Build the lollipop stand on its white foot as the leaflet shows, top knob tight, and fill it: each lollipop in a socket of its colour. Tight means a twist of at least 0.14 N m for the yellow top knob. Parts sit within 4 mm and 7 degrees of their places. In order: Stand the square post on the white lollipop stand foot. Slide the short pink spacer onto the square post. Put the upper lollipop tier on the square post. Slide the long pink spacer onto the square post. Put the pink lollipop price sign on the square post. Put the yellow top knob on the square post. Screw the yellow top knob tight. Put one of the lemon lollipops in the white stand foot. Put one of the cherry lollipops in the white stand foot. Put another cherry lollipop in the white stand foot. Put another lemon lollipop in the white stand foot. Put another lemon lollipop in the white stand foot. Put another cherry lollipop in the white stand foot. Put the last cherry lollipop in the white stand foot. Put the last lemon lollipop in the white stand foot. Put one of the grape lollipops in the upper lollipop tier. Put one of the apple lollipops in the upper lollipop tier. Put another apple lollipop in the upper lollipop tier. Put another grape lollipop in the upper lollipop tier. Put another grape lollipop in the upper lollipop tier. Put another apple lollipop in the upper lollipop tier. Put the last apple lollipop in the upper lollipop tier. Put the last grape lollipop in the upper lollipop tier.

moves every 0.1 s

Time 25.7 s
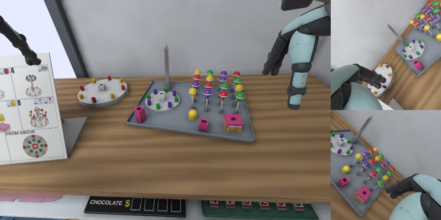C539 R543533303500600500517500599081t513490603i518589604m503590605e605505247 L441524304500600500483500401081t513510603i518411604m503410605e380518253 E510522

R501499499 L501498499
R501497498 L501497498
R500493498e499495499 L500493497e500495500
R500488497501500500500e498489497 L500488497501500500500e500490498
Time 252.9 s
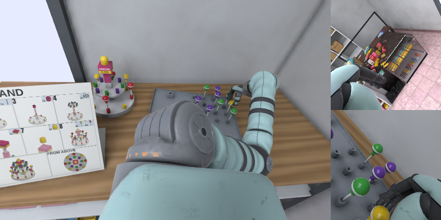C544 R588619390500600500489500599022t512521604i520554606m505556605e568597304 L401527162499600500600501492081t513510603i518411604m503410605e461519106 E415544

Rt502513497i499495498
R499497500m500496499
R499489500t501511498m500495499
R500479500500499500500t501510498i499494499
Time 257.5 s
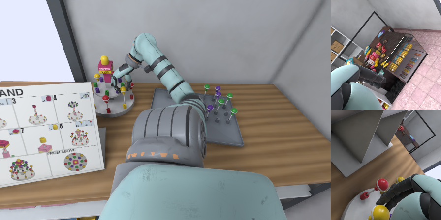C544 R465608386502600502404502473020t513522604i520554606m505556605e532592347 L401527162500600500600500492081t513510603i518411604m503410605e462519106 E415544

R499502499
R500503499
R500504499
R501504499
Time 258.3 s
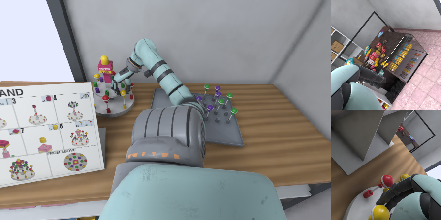C544 R465613387501600500404501473020t513522604i520554606m505556605e531595346 L401527162500600500600500492081t513510603i518411604m503410605e462519106 E415544

R501503499
R502502500499500501500t500506499i500496499m500497499
R501501500t500501500i500499500m500499500
Rt500499500i500501500m500501500
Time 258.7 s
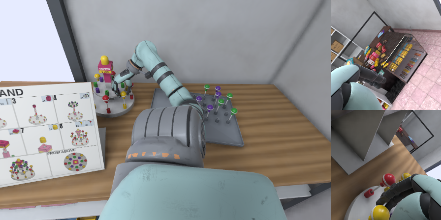C544 R465614387500600499404499473022t512521605i520555606m505556606e531596345 L401527162500600500600500492081t513510603i518411604m503410605e462519106 E415544

R501498499t500499500i500502500m500502500
Rt500498500i500503500m500503500
Rt500498500i500503500m500503500
Rt500496500i499506500m500504500
Rt500498500m500502500
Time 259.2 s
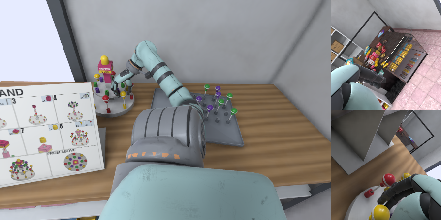C544 R465614387500600499404500473030t512518605i520560606m505561606e531596345 L401527162500600500600500492081t513510603i518411604m503410605e462519106 E415544

Ri500503500
hold
hold
hold
R501490499
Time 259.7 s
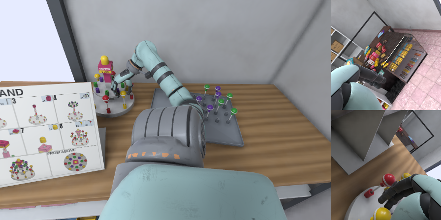C544 R465614387500600499404500473032t512517605i520562606m505561606e531596345 L401527162500600500600500492081t513510603i518411604m503410605e462519106 E415544

R502482499t501499500i500501500m500501500e502493504
R511481500500504500500
R521484501500508500500
R534489502500512500500t500499500
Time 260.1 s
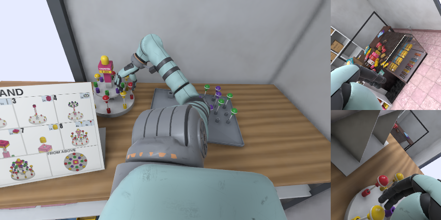C544 R470607387500600500402500479033t513517605i520563606m505562606e535593345 L401527162500600500600500492081t513510603i518411604m503410605e462519106 E415544

R545495503500515500500e530503482
R548498503500516500500e528506478
R546499502500517500500e526505478
R545500502500517499500e525503478
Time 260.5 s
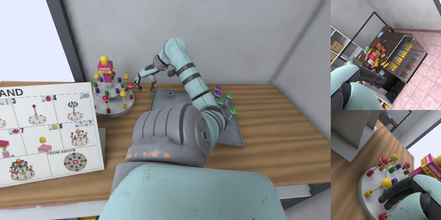C544 R492606389499600500400499507034t513516605i520563606m505562606e548595336 L401527162499600500600500492081t513510603i518411604m503410605e461519106 E415544

R544500503500517499500e522502479
R543499503500517500500e519502479
R543500503500517500500e517502479
R543500503500517499500e516501480
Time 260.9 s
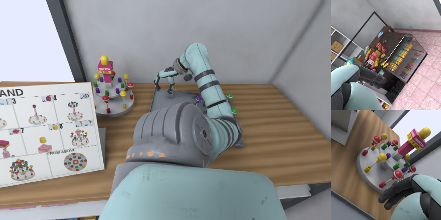C544 R508607390499600500404499529034t513516605i520563606m505562606e557596327 L401527162500600500600500492081t513510603i518411604m503410605e461519106 E415544

R543500503500517499500e514501481
R543500503500517500500e512501482
R544499503500517500500e511500483
R545499503500517499500e510499485
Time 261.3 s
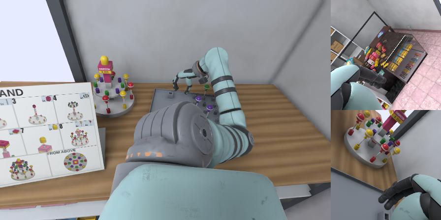C544 R530607392499600500417499556034t513516605i520563606m505562606e562596319 L401527162499600500600501492081t513510603i518411604m503410605e461519106 E415544

R546500503500517499500e509499486
R544503503500516499500e507500488
R538505503500513499500e504501491
R525509502500509500500e499505494
